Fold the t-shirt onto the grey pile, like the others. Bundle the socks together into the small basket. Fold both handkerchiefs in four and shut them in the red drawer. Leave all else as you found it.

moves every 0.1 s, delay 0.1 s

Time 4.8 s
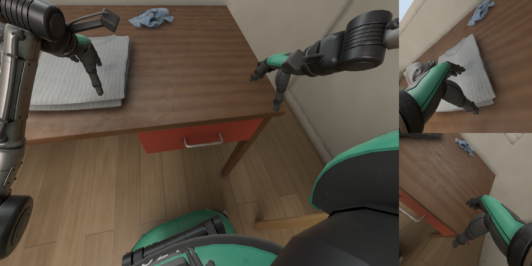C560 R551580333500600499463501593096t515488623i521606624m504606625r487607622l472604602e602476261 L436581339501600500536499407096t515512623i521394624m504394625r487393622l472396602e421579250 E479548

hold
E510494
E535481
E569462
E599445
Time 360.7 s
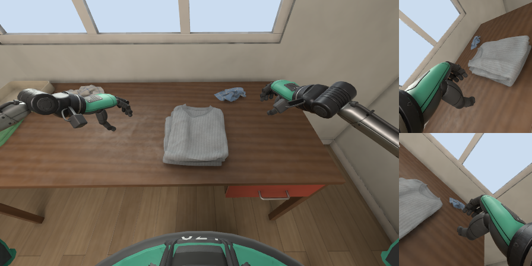C551 R558592358492594533478466591040t515520624i521574626m504574625r487575621l472577609e617566252 L431602348510598515442518421057t515489624i521417625m504417625r487416622l473415609e376553246 E500550

R503485502 L495491498497503501500
R501493501
L500499500
hold
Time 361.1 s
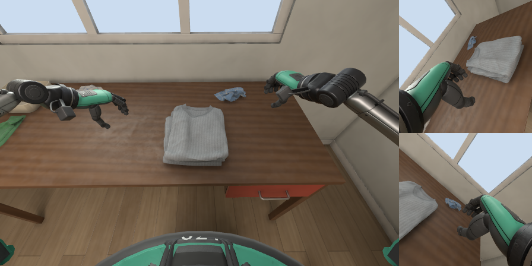C551 R559587359493594533481466592040t515520624i521574626m504574625r487575621l472577609e617565254 L429600347509599511438514423057t515489624i521417625m504417625r487416622l473415609e376551247 E500550

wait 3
B500502500
B501506501
B502510501
B502515502
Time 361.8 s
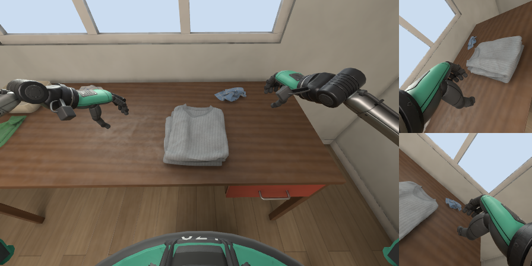C551 R559587360493594533481466592040t515520624i521574626m504574625r487575621l472577609e616565254 L429599347509599511438514423057t515489624i521417625m504417625r487416622l473415609e375552247 E500550

B503519502
B504524503
R499499500500501500500 B504528503
B504532504
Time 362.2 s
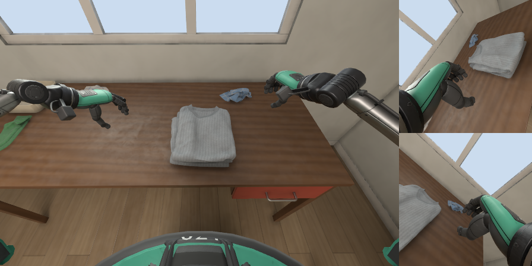C551 R559587360493594533481466592040t515520624i521574626m504574625r487575621l472577609e617565254 L429599347509599511438514423057t515489624i521417625m504417625r487416622l473415609e376552247 E500550

B505535504
B506539505
B507542505
B507546505
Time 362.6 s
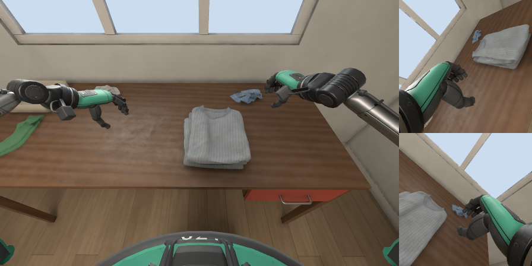C551 R559587360493594533482466592040t515520624i521574626m504574625r487575621l472577609e617566254 L429599347509599511438514423057t515489624i521417625m504417625r487416622l473415609e376552247 E500550

B508549506
B508552506
B508555506
B508558507
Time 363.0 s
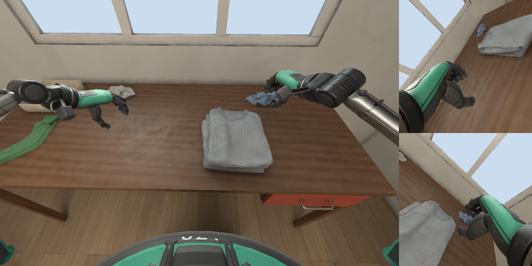C551 R559587359493594533482466592040t515520624i521574626m504574625r487575621l472577609e617566254 L429600347509599511438514423057t515489624i521417625m504417625r487416622l473415609e376551247 E500550

B509559507
R499500500 B509561507
B510563507
B510564508
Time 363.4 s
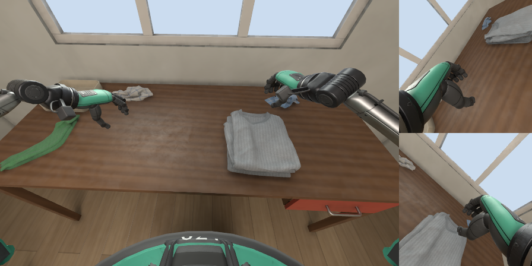C551 R559587360493594533482466592040t515520624i521574626m504574625r487575621l472577609e617566254 L429600347509599511438514423057t515489624i521417625m504417625r487416622l473415609e376552247 E500550

B510565508
B509566508
B510567507
B510567508
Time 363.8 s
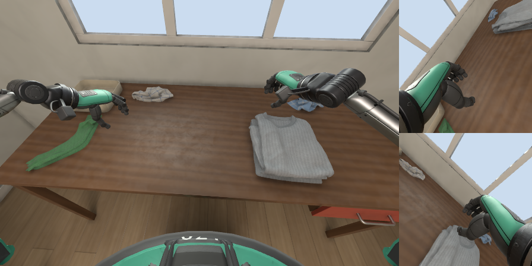C551 R559587359493594533482466592040t515520624i521574626m504574625r487575621l472577609e617566254 L429600347509599511438514423057t515489624i521417625m504417625r487416622l473415609e376551246 E500550

B510567508
B510566508
B510565507
B509564507
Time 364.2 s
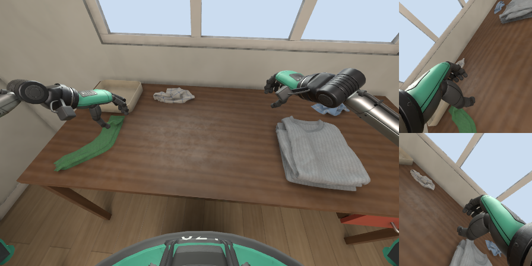C551 R559587359493594533482466592040t515520624i521574626m504574625r487575621l472577609e617566254 L429600347509599511438514423057t515489624i521417625m504417625r487416622l473415609e376551247 E500550

B509563507
B509562508
B509560507
B509557507
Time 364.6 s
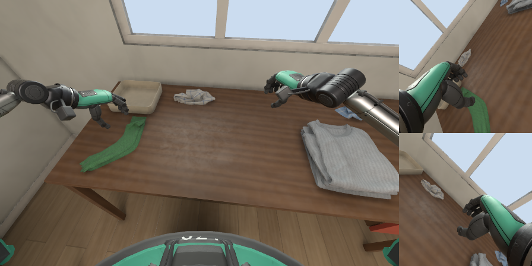C551 R559587360493594533482466592040t515520624i521574626m504574625r487575621l472577609e617566254 L429600347509599511438514423057t515489624i521417625m504417625r487416622l473415609e376552247 E500550

B509555506
B508553506
B507550506
B507546506
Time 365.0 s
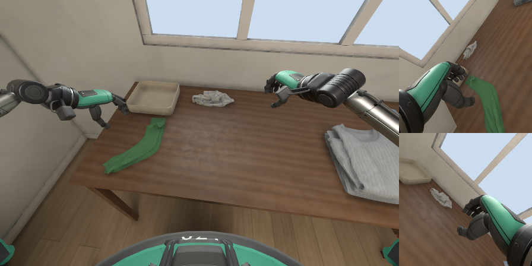C551 R559587359493594533482466592040t515520624i521574626m504574625r487575621l472577609e617566254 L429600347509599511438514423057t515489624i521417625m504417625r487416622l473415609e376551246 E500550

B507543505
B506540504
B505536504
B505532504
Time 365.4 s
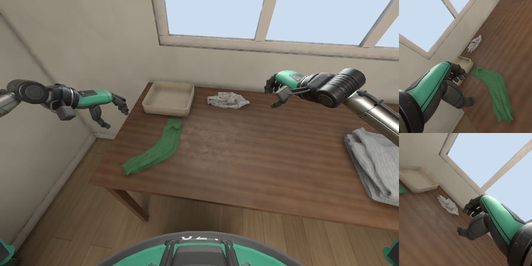C551 R559587359493594533482466592040t515520624i521574626m504574625r487575621l472577609e618566254 L429600347509599511438514423057t515489624i521417625m504417625r487416622l473415609e376551247 E500550

B504528504
B504524503
B503520502
B502516502
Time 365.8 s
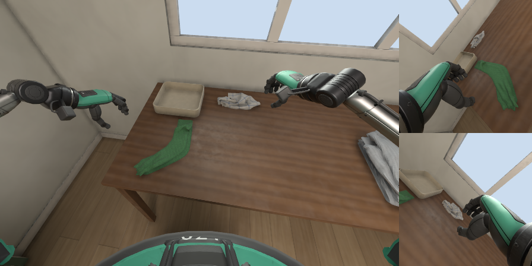C551 R559587360493594533482466592040t515520624i521574626m504574625r487575621l472577609e618566254 L429600347509599511438515423057t515489624i521417625m504417625r487416622l473415609e377551247 E500550

B502511501
B501506501
hold
hold
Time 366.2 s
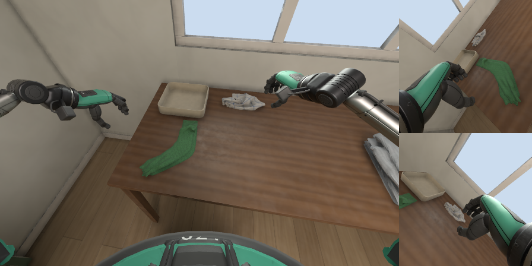C551 R559587359493594533482466592040t515520624i521574626m504574625r487575621l472577609e618566254 L430600347509599511438515423057t515489624i521417625m504417625r487416622l473415609e377551247 E500550

hold
hold
hold
hold
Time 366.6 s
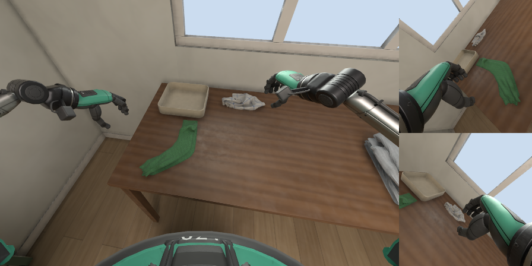C551 R559587360493594533482466592040t515520624i521574626m504574625r487575621l472577609e617566254 L429599347509599511438514423057t515489624i521417625m504417625r487416622l473415609e376552247 E500550

hold
hold
hold
E509497
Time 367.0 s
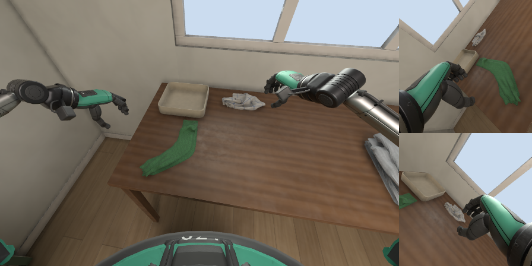C551 R559587359493594533482466592040t515520624i521574626m504574625r487575621l472577609e617566254 L429600347509599511438514423057t515489624i521417625m504417625r487416622l473415609e376551247 E500550

E528489
E546481
E549480
E534486
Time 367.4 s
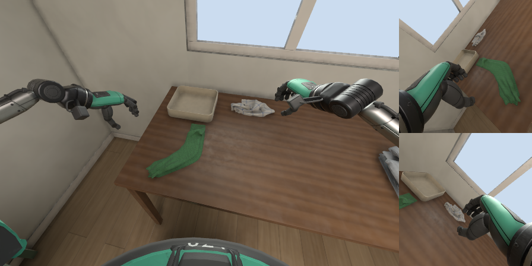C549 R571588353496594534490466594040t515520624i521574626m504574625r487575621l472577609e619566243 L440600352510599510432514429057t515489624i521417625m504417625r487416622l473415609e378552257 E505548

hold
hold
hold
hold
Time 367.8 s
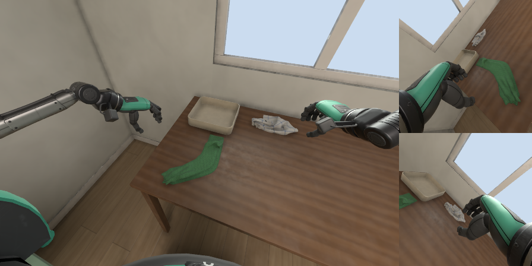C546 R585589344500594534501466594040t515520624i521574626m504574625r487575621l472577609e620567228 L455601358511599509424514437057t515489624i521417625m504417625r487416622l473415609e382553271 E512545

hold
hold
L503501495499503501500t500496500i500504500m500503500r500504500l500503500
L507503489499506503500t500493500m500501500
L512505483498510504500t500498500i500502500m500502500r500502500l500501500
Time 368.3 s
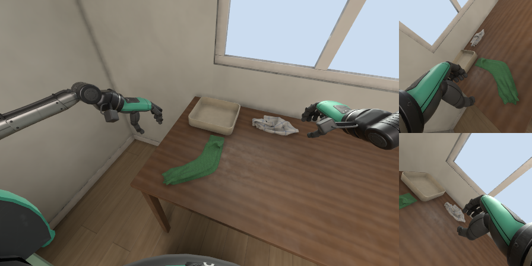C546 R585589343500594534502466594040t515520624i521574626m504574625r487575621l472577609e620567228 L456602356510599508422513439054t515488624i521419625m504419625r487418622l473417609e382553271 E512545

L515506479497513505500t500493500i500503500m500502500r500501500l500501500
L516507476497514506500t500501500i500501500
L515507476497514506500
L512505481497511504500i500499500
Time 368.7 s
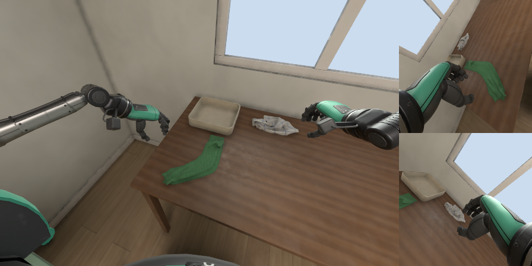C546 R585589343500594534502466594040t515520624i521574626m504574625r487575621l472577609e620567228 L462605347503600503411504455047t515483624i521422625m504421625r487420622l473418609e384555272 E512545

L509504487498508503500
L505503493
hold
L500499500499500500500
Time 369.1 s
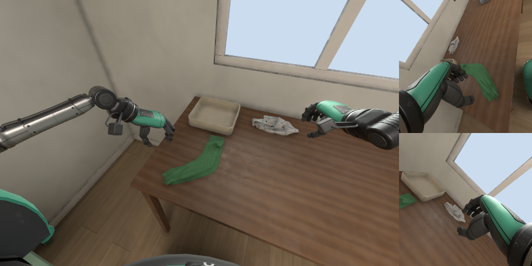C546 R585589343500594534502466594040t515520624i521574626m504574625r487575621l472577609e620567228 L465606342500600501407500464049t515485624i521421625m504421625r487420622l473418609e385557274 E512545

hold
hold
L500500500
R500503500 L500503500
R500508500e498512500 L500508500e500510499
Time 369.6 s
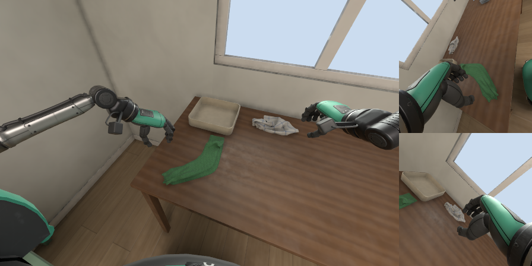C546 R585589343500594534502466594040t515520624i521574626m504574625r487575621l472577609e620567228 L465606342500600500407500464049t515485624i521421625m504421625r487420622l473418609e385558274 E512545

R500515500e498521501 L500514500e500518500
R500521500e499526501 L500521499e500524500
R500523500e499526501 L500523500e500525500
R500527500e498527500 L500527500e501526500
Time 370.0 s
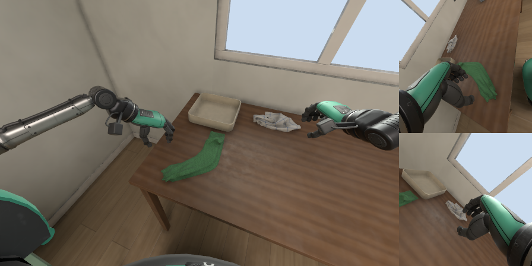C547 R585589343500594534502466594040t515520624i521574626m504574625r487575621l472577609e619568227 L465607341500600500407500464049t515485624i521421625m504421625r487420622l473418609e385557273 E512545

R500524500e499526500 L500525500e500524500
R500521500e500524501 L500520500e500522501
R500520500e500523502 L500519500e499521501
R500520500e500523502 L500521500e499521501
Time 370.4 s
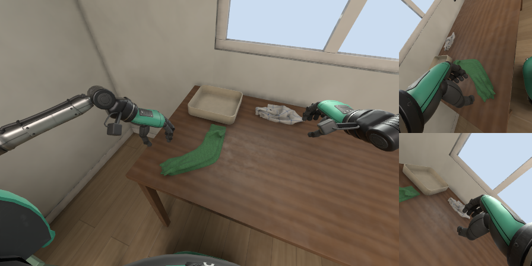C548 R584590341500594534502466594040t515520624i521574626m504574625r487575621l472577609e618569225 L465607339500600500407500464049t515485624i521421625m504421625r487420622l473418609e385558271 E512545

R500521500499500500500e500523501 L500521500e499521502
R500522500e500523501 L500521500e499521501
R500520500e501521501 L500520500e499519502
R500519500e501521501 L500520500e499519502
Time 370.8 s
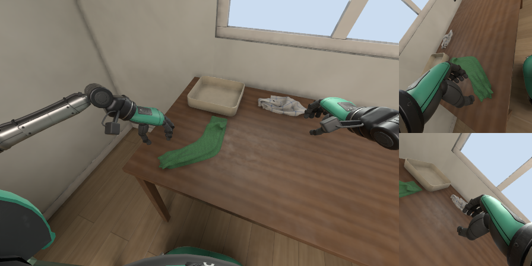C549 R584590338500594533502467594040t515520624i521574626m504574625r487575621l472577609e617569223 L464607337500600500407500464049t515485624i521421625m504421625r487420622l473418609e384557269 E512545

R500519500e501522501 L500519500e499519502
R499520500e501522501 L500520500e499519502
R500521500e501522500 L500520500e499519502
R500519500e501521500 L500519500e498518502
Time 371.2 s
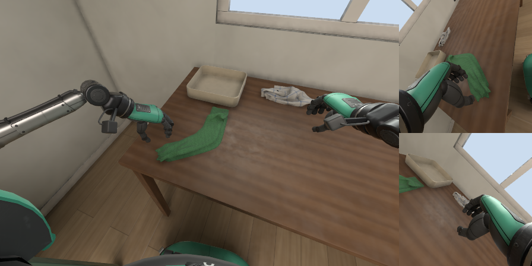C551 R583589335500594533502467594040t515520624i521574626m504574625r487575621l472577609e617569221 L463606334500600500407500464049t515485624i521421625m504421625r487420622l473418609e383555267 E512545

R500519500e501521501 L500519499e498517502
R500518500e501522501 L500519499e498516502
R500517499e501522501 L500517500e498516503
R500513499e502521502 L500513500e497514503
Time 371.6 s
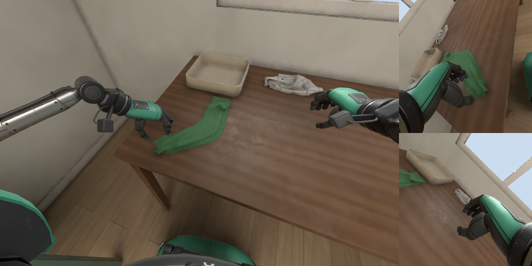C553 R582587332500594533501467594040t515520624i521574626m504574625r487575621l472577609e617568218 L463604330500600500407500464049t515485624i521421625m504421625r487420622l473418609e381553264 E512545

R500507500501500500500e502515502 L500508500e498509502
Re500508501 L500502500e499504501
hold
R500500499
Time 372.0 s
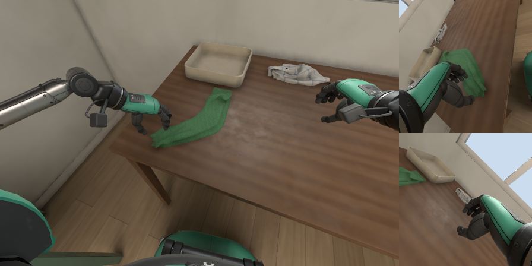C554 R582583329500594534501466594040t515520624i521574626m504574625r487575621l472577609e617568216 L462600328500600500407500464049t515485624i521421625m504421625r487420622l473418609e379551262 E512545

hold
hold
L500504500
L500508500
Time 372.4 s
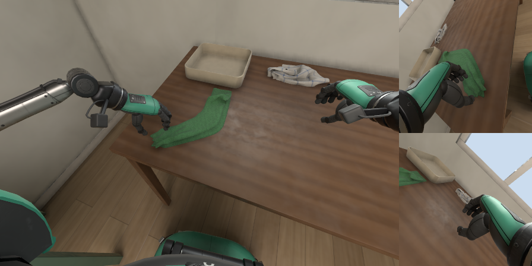C554 R582583329500594534501466594040t515520624i521574626m504574625r487575621l472577609e617569216 L462601328500600500407500464049t515485624i521421625m504421625r487420622l473418609e380551262 E512545

L501512500
L501514500
L501516501
L501515501
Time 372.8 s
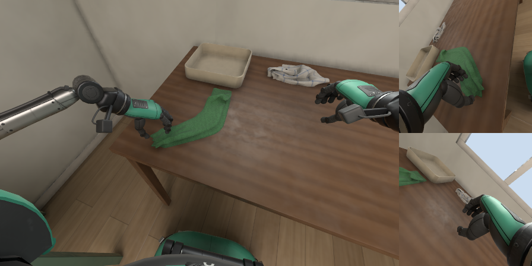C554 R582583329500594534501466594040t515520624i521574626m504574625r487575621l472577609e617569216 L462606328500600500407500464049t515485624i521421625m504421625r487420622l473418609e380553262 E512545

L501512500
L501509500
L501505500
hold
